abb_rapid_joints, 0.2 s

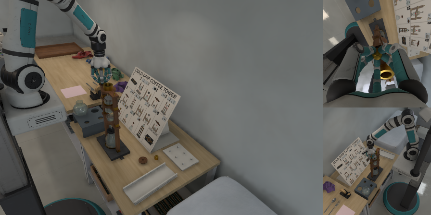R joints -25 11 125 0 43 100, 441 178 451, 1 1 -100, 26 -97 0, 19, tips 0 -18 145, 17 -6 145, 10 14 145, -10 14 145, -17 -6 145. Torso joints 882. Base. Camera 20 -925 1012, 52 66 -54, 81 -59 6
MoveAbsJ [-24.8,11.4,124.6,0.3,43.4,99.7], vmax, fine, tool0;
g_MoveTo 19.0;
Set_thumb [0.0,-17.7,144.8];
Set_index [17.1,-5.8,144.7];
Set_middle [10.4,14.3,145.1];
Set_ring [-10.0,13.9,145.2];
Set_little [-16.5,-5.6,144.8];
Set_torso [881.9];
Set_base [0.0,0.0,0.0];

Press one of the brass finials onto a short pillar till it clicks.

MoveAbsJ [-24.8,13.0,124.8,0.2,41.7,99.7], vmax, fine, tool0;
g_MoveTo 4.2;
Set_thumb [0.0,2.6,131.4];
Set_index [-9.2,3.2,125.3];
Set_middle [-6.5,-9.2,124.7];
Set_ring [7.5,-10.5,124.0];
Set_little [9.5,1.5,126.8];
Set_base [0.0,-0.2,0.0];
